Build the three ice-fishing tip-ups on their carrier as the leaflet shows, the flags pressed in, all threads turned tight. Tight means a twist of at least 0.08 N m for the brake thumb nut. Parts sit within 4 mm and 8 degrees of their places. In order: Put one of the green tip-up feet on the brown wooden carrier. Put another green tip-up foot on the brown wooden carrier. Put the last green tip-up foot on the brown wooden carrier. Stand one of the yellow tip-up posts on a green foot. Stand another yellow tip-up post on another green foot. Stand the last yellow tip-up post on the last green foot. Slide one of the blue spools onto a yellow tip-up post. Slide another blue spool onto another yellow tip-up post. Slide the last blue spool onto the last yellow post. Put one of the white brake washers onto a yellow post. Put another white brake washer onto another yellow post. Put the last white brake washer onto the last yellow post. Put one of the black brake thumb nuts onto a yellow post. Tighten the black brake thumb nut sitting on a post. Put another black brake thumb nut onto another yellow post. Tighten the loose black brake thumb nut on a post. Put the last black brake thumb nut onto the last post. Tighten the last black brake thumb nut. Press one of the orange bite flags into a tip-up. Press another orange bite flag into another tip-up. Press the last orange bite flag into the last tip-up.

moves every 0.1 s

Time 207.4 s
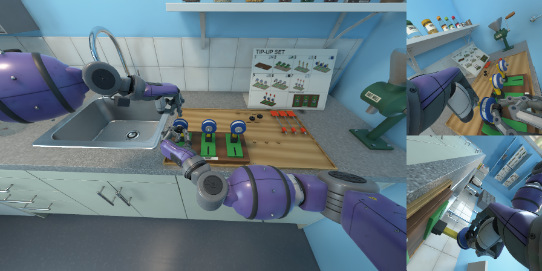C544 R485573334504497600400491504018t515529624i523563625m506561625r490542556e581573281 L484564347532594512425533442000t521456581i517454624m506456574r490460566e396523278 E502544

R500500500
hold
hold
hold
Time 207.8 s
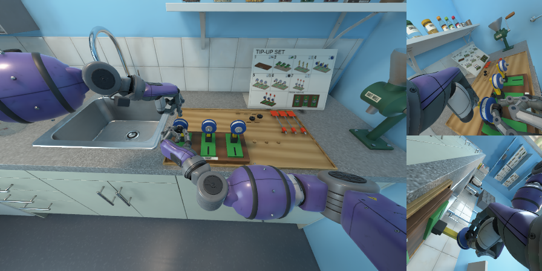C544 R485573334504497600400491504018t515529624i523563625m506561625r490542556e581573281 L484564347532594512425533442000t521456581i517454624m506456574r490460566e396523278 E502544

R500500500501500518500e499517487
R500500500502499537500 L500500500500499499500
R500501499502499544500e487536471 L500502500
R500501499502499546500 L500505500
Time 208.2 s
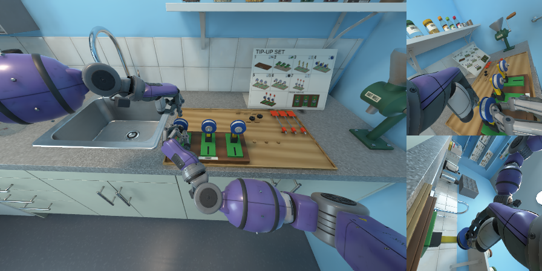C544 R485573334505498600417444503018t515529624i523563625m506562625r490542556e579584273 L484565347532594513426534441000t521456581i517454624m506456574r490460566e396524277 E502544

R499500500503498546500e474524484 L500508500
R500501500503498546500 L500508500e501500501
R500500499502499546500 L500507500e501499501
R499500499502499542500t502511497i500495499m500495498r500501500 L500505500
